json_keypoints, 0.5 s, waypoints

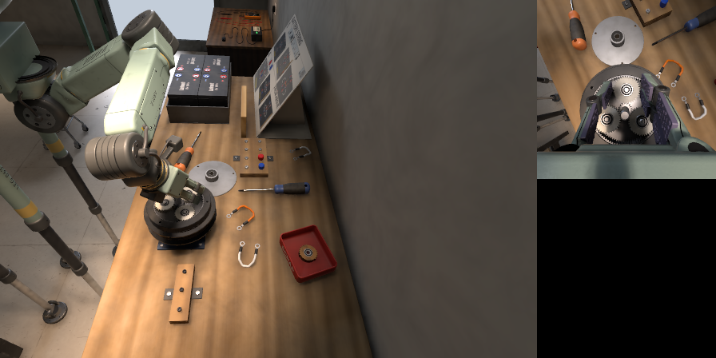R 578 -298 109, 29 43 -86, 83 -56 0, 46. Camera 649 -766 636, 18 66 -73, 98 -19 7
{"arm": {"points": [543.8, -349.9, 211.8, 551.2, -279.9, 109.1, 605.8, -316.6, 109.2]}}

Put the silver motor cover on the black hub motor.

{"arm": {"points": [546.9, -346.1, 229.1, 552.2, -279.2, 124.2, 606.9, -316.0, 124.2]}}
